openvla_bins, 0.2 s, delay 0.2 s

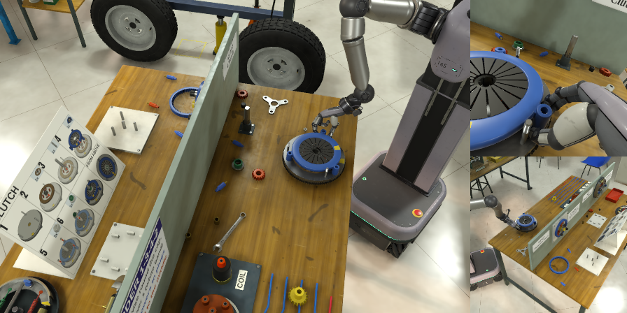R 316 -81 1590, -19 91 36, -93 -29 23, 29, tips 13 18 105, 20 60 106, 5 60 105, -8 34 55. Base. Camera 1244, 0 -63 -78

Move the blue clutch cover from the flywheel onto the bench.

128 128 128 128 128 128 58 128 131 128 128 126 128 128 126 128 128 128 128 128 128 128
